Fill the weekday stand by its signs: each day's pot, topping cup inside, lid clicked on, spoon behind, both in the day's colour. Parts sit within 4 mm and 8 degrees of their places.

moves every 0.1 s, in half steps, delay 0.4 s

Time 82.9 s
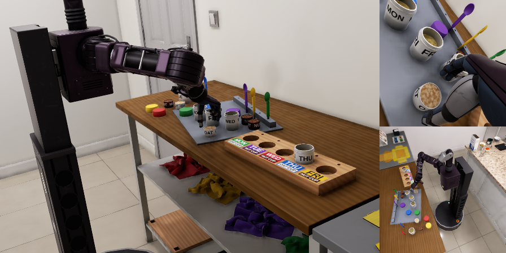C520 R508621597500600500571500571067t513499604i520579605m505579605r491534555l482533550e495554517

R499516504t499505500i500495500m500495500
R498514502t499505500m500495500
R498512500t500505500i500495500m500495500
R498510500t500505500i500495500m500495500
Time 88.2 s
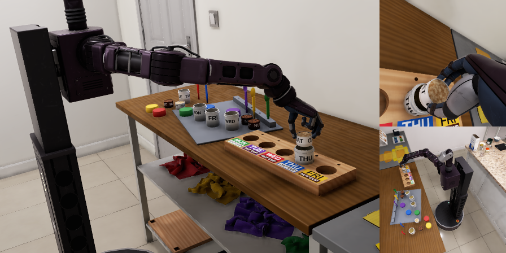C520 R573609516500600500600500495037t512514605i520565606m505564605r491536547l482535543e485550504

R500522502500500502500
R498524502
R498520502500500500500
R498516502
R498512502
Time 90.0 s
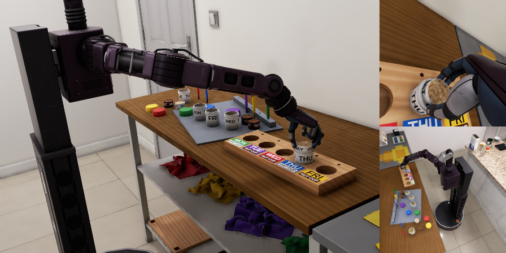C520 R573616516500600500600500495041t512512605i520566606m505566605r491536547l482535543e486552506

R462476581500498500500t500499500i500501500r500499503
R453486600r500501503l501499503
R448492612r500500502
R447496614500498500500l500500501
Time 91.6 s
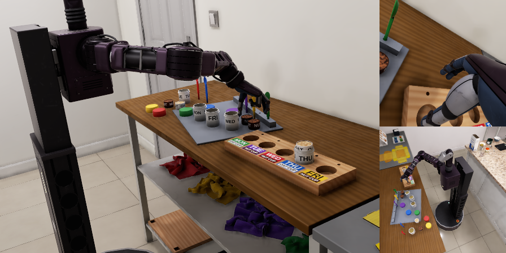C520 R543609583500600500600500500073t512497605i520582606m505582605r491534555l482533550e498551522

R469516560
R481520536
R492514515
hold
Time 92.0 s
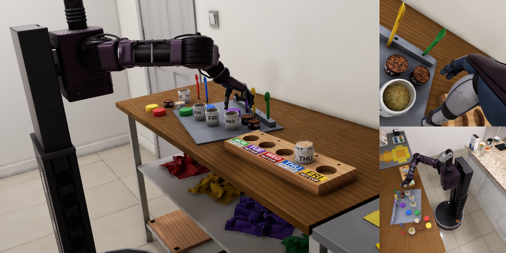C520 R533610604500600500600500501073t512497605i520582606m505582605r491534555l482533550e505548539

hold
hold
hold
hold
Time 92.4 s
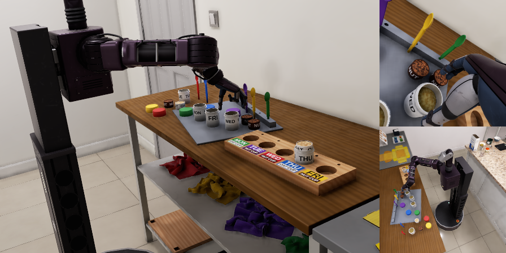C520 R530613610500600500600500502073t512497605i520582606m505582605r491534555l482533550e506550544

R498498500
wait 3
R496510499t501503500i500496500m500495500
R492522499e501500506
R492528499t500503500m500495500e501502506
R496526501t500503500i500497500m500495500e501502506
R498522502i500497500m500495500e501502506
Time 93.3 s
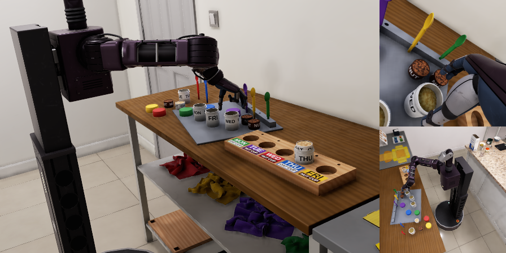C520 R530614610500600500600500502071t512498605i520581606m505581605r491534555l482533550e506550544

R498520502t500503500i500497500m500495500e503494510
R496518499i500497500m500495500e503492510
R498512500t500502500i500497500m500495500
R498504502t500502500i500497500m500495500
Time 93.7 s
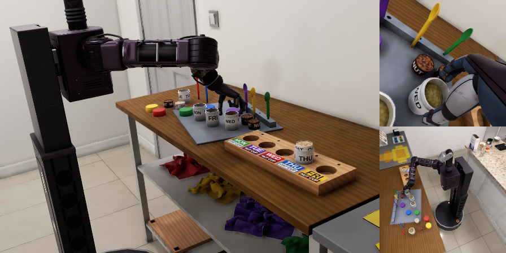C520 R529619610500600500600500502061t513502605i520576606m505574605r491534555l482533550e507550546

Ri500497500m500495500
Rt500502500i500497500m500495500
R498500500t500498500i500496500m500500499
Ri500496500m500501500
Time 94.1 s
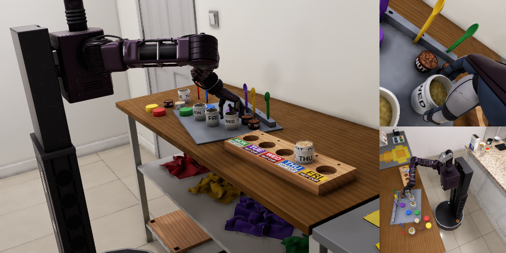C520 R529622610500600500600500502054t513504605i520573606m505569605r491534555l482533550e507550547

Ri500496500
Rt500498499i500495499
Ri500494500
Rt500501500i500499500m500498500
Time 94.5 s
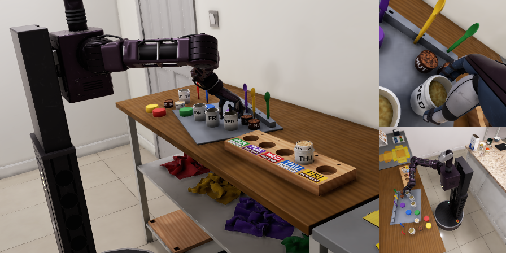C520 R529622610500600500600500502052t513503605i520568606m505567605r491534555l482533550e507550547

Rt500509501i499498500m500496499r500500499l500500499
Rt501515500i499496499m500493498r500500497l501500498
Rt501515500i499493499m500494498
Rt501515499i499490498m500492498l501501498e501492504
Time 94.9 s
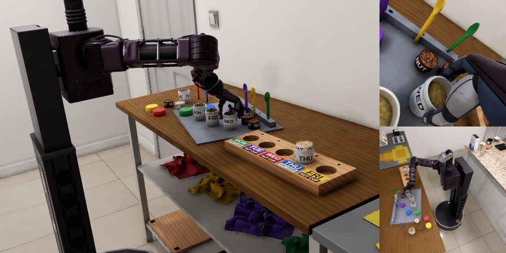C520 R529622610500600500600500502052t513501604i520564606m505567605r491534555l482533550e507550547

Rt500514499i499488498r500500498l501500498
Rm500492499r500500498
Rr500500498l500500498
hold
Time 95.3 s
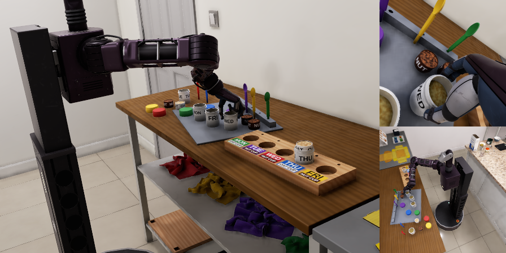C520 R529622610500600500600500502046t513506605i520565605m505564605r491534553l482533548e507549548

Rt501515499i499491498r500500498l500500498
R498496502
R498482500
R501464494i499491499r500501499l500501499e497470490
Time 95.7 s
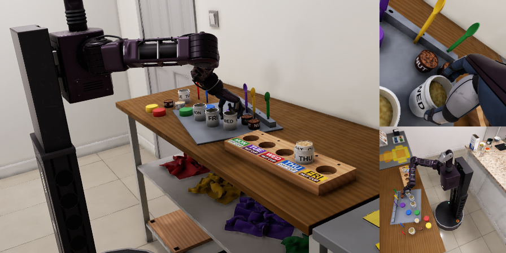C520 R529622610500600500600500502046t512505604i520564605m505563605r492534550l482533546e507549548

R510452471e492452469
R519448448e485454447
R531458424
R537468410498500498500r500501499l500501499
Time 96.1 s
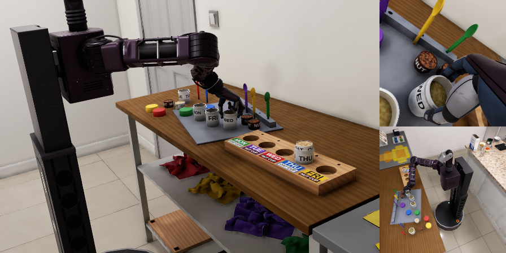C520 R530618609500600500600500502046t512505604i520564605m505563605r492534549l482533544e507547547

R542478401
R543484399
R541492399498500498500
R543494399
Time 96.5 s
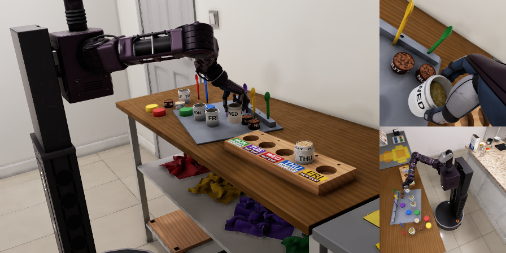C520 R536611596500600500600500502046t512505604i520564606m505563605r492535548l482534544e503540533

R543496399
R543496399498500498500
R543498399499500496500
R543500399
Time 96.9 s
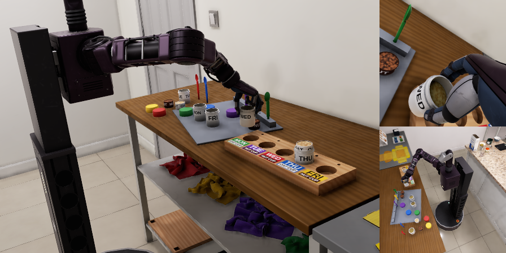C520 R545609576502600499600498502046t512505604i520564606m505563605r492535547l482535543e495542517

R543502399
R542504401
R539506409498500498500
R533508424
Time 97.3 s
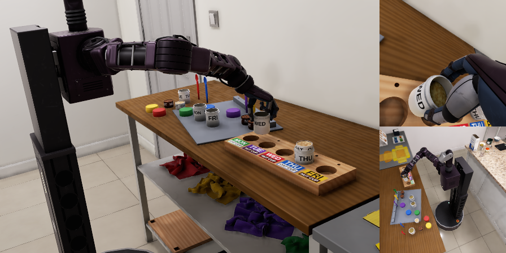C520 R554609556503600499600497502046t512505604i520564606m505563605r492535547l482535543e487545506

R521514449
R512518469
R504514488
hold
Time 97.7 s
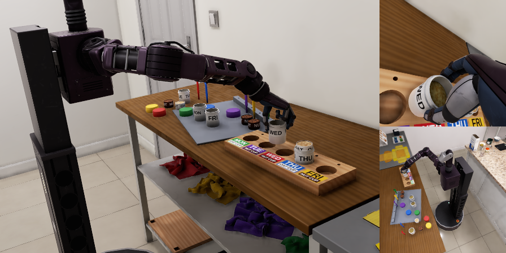C520 R562611537504600499600496502046t512505604i520564606m505563605r492535547l482535543e482547502

hold
hold
hold
hold
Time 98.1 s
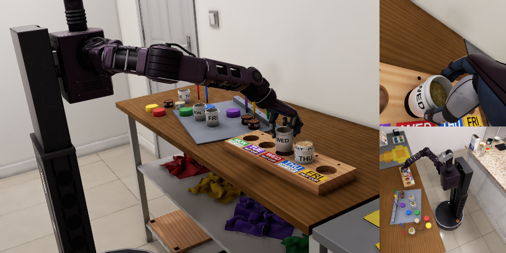C520 R564614533504600499600496502046t512505604i520564606m505563605r492535547l482535543e483548502

R497498504
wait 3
R500508502498500498500
R500516502496500497500
R500524502
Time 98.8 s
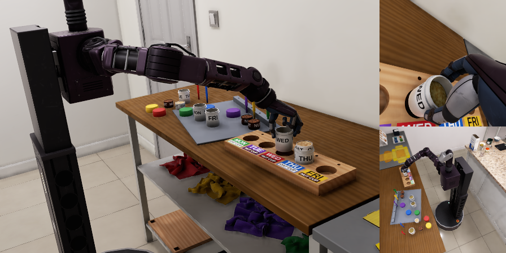C520 R564614533504600498600496502046t512505604i520564606m505563605r492535547l482535543e483548502

R498526502498500500500
R498524500
R498518502
R498512502
R498508502t502515500r500501499
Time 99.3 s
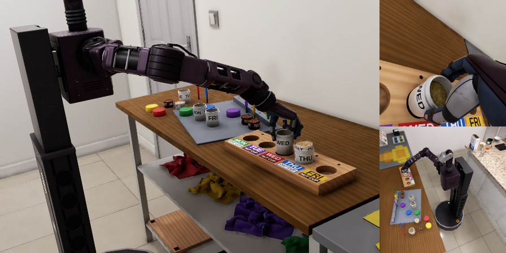C520 R564617534505600497600495502046t512505604i520564606m505563605r492535547l482535543e484549504

R498504502
hold
hold
hold
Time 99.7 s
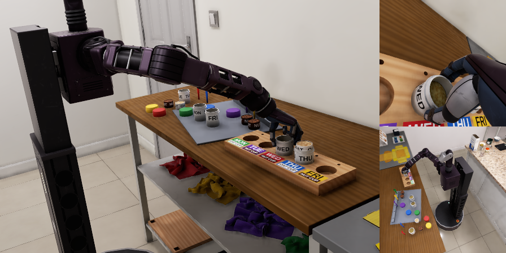C520 R564621533505600497600495502046t512505604i520564606m505563605r492535547l482535543e485549504

hold
hold
R498498500
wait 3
R498500502t500508500i500495499m500496499
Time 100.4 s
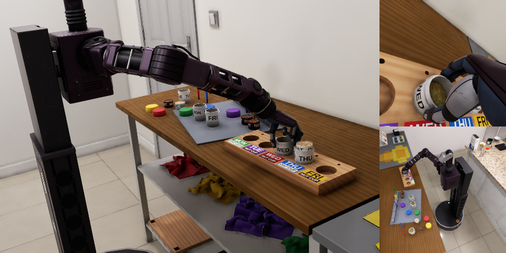C520 R564622533505600497600495502047t513504604i520564605m505563605r492536547l482535543e485549505

R498502502t501500500i500499500m500499500
R498500502t500498500i500502500m500502500
R498498502t500496500i500504500m500504500
R498486502t500491500i500515500m500516500r500500501l500500501
R497474504t499492500r500498505l501498502
R495462518500502500500t499499500i500509500m500510500r500499504l501498504
R490456539500504500500t499504500r500498504l500499503
R483466574500510500500r500499504
R479480604500516500500t500502500i500499500r500499504l500501503e534498533
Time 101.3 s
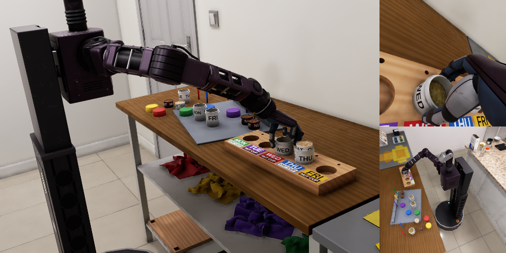C520 R564620533505600496600495502064t513497605i520575606m505574606r492536547l482535543e484549504

R477492622502522502500r500500503
R476494624502526502500l501500503
R477496622504528503500
R475498622504528503500l500499501
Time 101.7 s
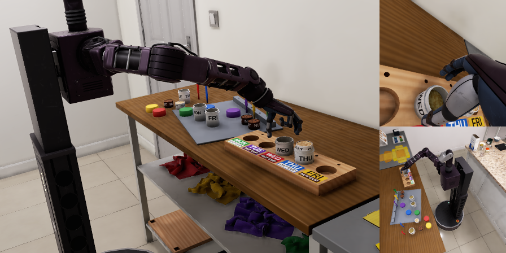C520 R562613543505600497600495498068t512499605i520580606m505579606r492533553l482533547e487548507

R475502622504528503500e554490601
R475504622504528503500e549484610
R474508624504526503500e543478623
R475512618502524502500e532472630
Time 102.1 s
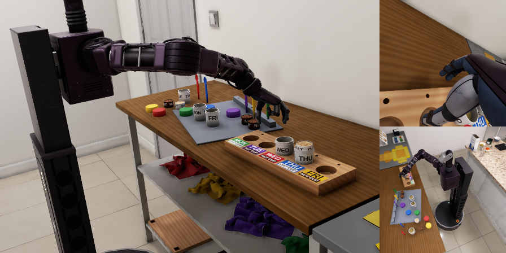C520 R557613567503600497598497480067t512499605i520579606m505579606r492534555l482533550e498547521

R477516606502518502500e521482620
R482524586502514500500e510492600
R486534557e504508569
R492534529
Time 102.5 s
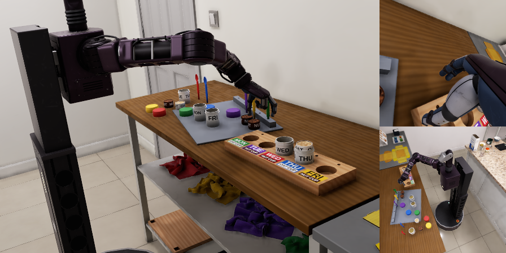C520 R552614591501600499593499462067t512499605i520579606m505579606r492534555l482533550e506543545

R495522509
R498508502
hold
hold
